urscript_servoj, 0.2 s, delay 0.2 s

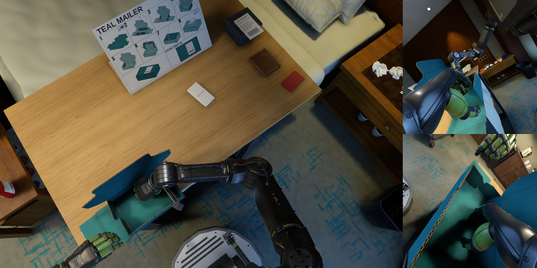R joints 56 21 -63 94 61 -75 -27, 475 -3 23, 16 -19 -97, 11 98 -17, 39, tips 15 19 124, 21 72 125, 4 75 125, -13 75 122, -28 77 109. L joints 36 68 -53 96 150 -66 -92, 376 208 83, -6 -62 -78, -5 78 -62, 57, tips 15 -13 125, 21 -84 126, 4 -86 126, -12 -85 122, -28 -79 109. Torso joints 359. Base. Camera 264 -67 1125, 25 -18 -95, -58 -81 1
servoj([0.9755, 0.3618, -1.0989, 1.6325, 1.0641, -1.3068, -0.4655]) # right
rq_move(150) # right
set_thumb([0.015, 0.019, 0.124]) # right
set_index([0.021, 0.072, 0.125]) # right
set_middle([0.004, 0.075, 0.125]) # right
set_ring([-0.013, 0.075, 0.122]) # right
set_little([-0.028, 0.077, 0.109]) # right
servoj([0.6299, 1.1831, -0.9167, 1.6697, 2.6163, -1.1447, -1.6061]) # left
rq_move(104) # left
set_thumb([0.015, -0.013, 0.125]) # left
set_index([0.021, -0.084, 0.126]) # left
set_middle([0.004, -0.086, 0.126]) # left
set_ring([-0.012, -0.085, 0.122]) # left
set_little([-0.028, -0.079, 0.109]) # left
set_torso([0.359])
set_base([0.000, 0.000, 0.0000])

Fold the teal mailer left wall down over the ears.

servoj([0.9661, 0.3542, -1.1195, 1.6125, 1.0464, -1.3054, -0.4678]) # right
rq_move(115) # right
set_index([0.023, 0.099, 0.125]) # right
servoj([0.4684, 1.2876, -0.8409, 1.5900, 2.7510, -1.2194, -1.8398]) # left
rq_move(139) # left
set_thumb([0.015, -0.017, 0.125]) # left
set_index([0.021, -0.075, 0.126]) # left
set_middle([0.004, -0.077, 0.126]) # left
set_ring([-0.012, -0.075, 0.122]) # left
set_little([-0.028, -0.077, 0.109]) # left
set_base([0.000, 0.000, 0.0001])
